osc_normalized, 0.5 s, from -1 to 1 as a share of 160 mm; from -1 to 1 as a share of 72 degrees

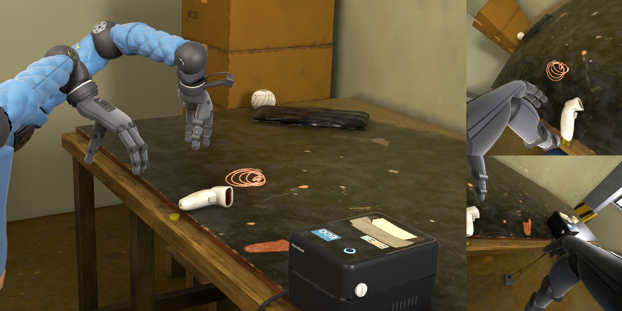R 481 55 193, -1 0 -100, 100 0 -1, 96, tips 17 -13 122, 29 106 124, 6 107 125, -18 107 121. L 558 342 164, -3 -18 -98, 17 -97 17, 69, tips 17 -4 124, 27 -90 125, 6 -90 125, -17 -91 121. Camera 1136 -1309 670, -27 92 -29, 96 29 2

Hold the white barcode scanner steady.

[-0.002, 0.004, -0.303, 0.000, 0.000, 0.000, -1.00, 0.000, 0.000, 0.000, 0.000, 0.000, 0.000, 0.000, 0.000, 0.000, 0.000, 0.000, 0.000, -0.002, 0.001, -0.306, 0.000, 0.000, 0.000, -0.45, 0.000, 0.000, 0.000, 0.000, 0.000, 0.000, 0.000, 0.000, 0.000, 0.000, 0.000, 0.000]
